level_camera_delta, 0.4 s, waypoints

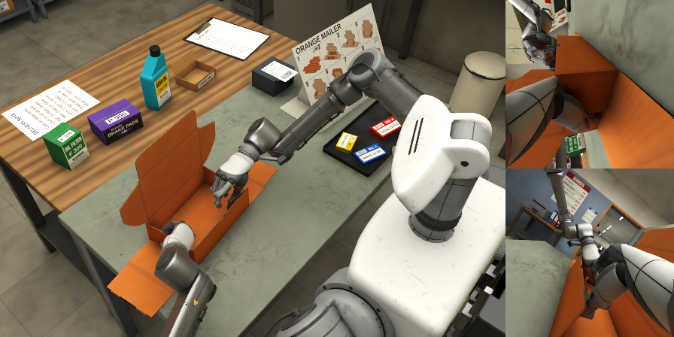R -84 1015 815, -34 82 -47, -49 -58 -66, 27, tips 15 21 122, 17 81 123, 7 47 81, -11 43 71. L -241 1060 725, -64 64 42, -54 0 -84, 0, tips 17 -42 133, 25 -55 136, 5 -55 134, -12 -54 131. Base. Camera 1087, 0 73 69, 100 1 0

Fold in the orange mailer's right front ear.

R503501502500500500501t500500500m500500500r500500500 L498515499501500501500t506458476i493527485m500510494r501505498 B500500500
